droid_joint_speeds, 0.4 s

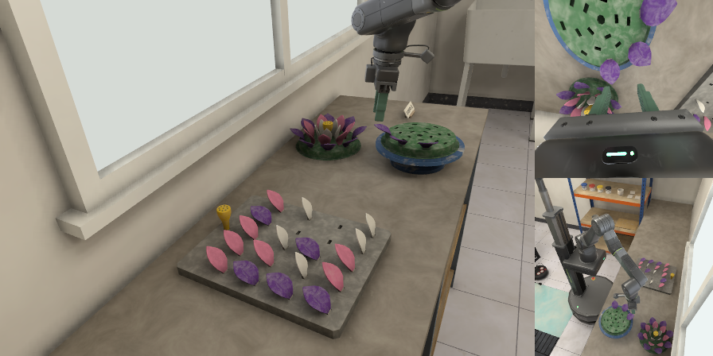R joints 34 51 59 5 67 -56, 563 -394 157, 9 4 -100, -35 94 0, 48. Torso joints 469. Base. Camera 302 566 547, 46 -73 -50, -87 -49 -8

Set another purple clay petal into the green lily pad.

[-0.48, -0.12, 0.22, -0.11, -0.10, 0.87, 0.57, 0.000, 0.000, 0.000, 0.000]
